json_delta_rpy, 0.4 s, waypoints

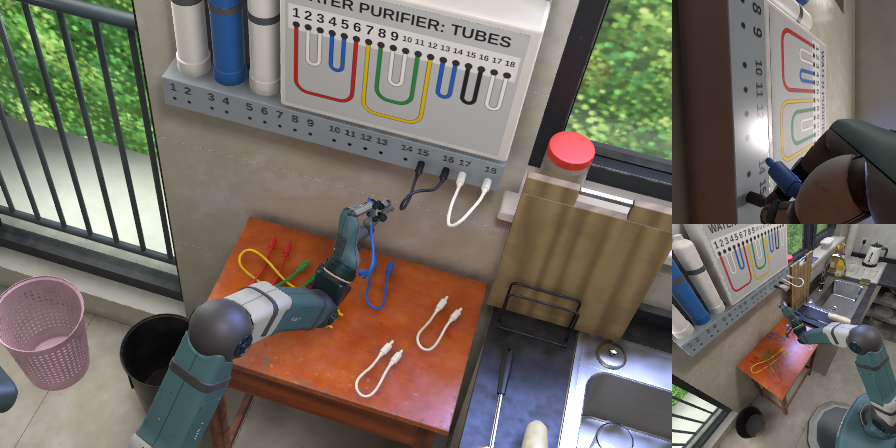R 718 -158 375, 85 -51 11, 12 39 91, 0, tips 15 38 125, 17 48 125, 6 44 66. Base. Camera -333 -455 1649, 59 22 -78, 40 -91 4

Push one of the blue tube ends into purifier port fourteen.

{"arm": {"position": {"x": -2.4, "y": -15.7, "z": -66.6}, "rotation": {"roll": 11.4, "pitch": 14.8, "yaw": 3.9}, "thumb": {"thumb_x": 0.8, "thumb_y": 9.1, "thumb_z": -2.4}, "index": {"index_x": 1.6, "index_y": -7.7, "index_z": -2.6}, "middle": {"middle_x": 0.0, "middle_y": 0.5, "middle_z": -2.1}}, "base": {"forward": -0.1, "left": 0.0, "turn_left": 0.0}}
